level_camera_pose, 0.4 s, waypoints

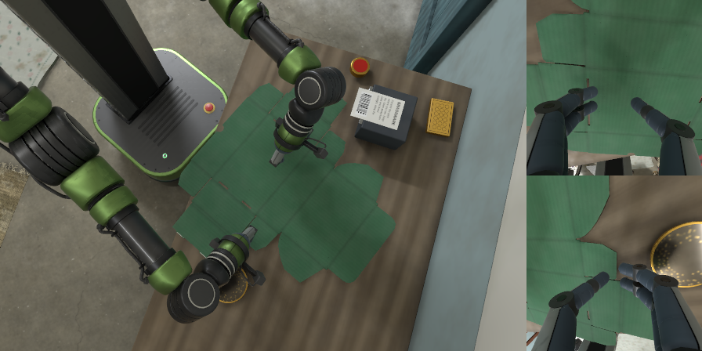R -51 886 22, 17 97 18, -55 24 -80, 13, tips 0 -16 146, 12 15 146, -12 15 146. L 55 880 250, 0 100 0, -65 0 -76, 46, tips 0 32 145, 12 -31 147, -12 -31 147. Base. Camera 929, -1 98 21, 100 1 0
R487722256517597518445524420013t500500500i500500500m500500500 L514720313500600500435500424046t500500500i500500500m500500500 B500500500

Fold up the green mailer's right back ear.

R488729256515597519449524417014i500499499m500499499 L513729313500600500435500424046t500501500 B500499500
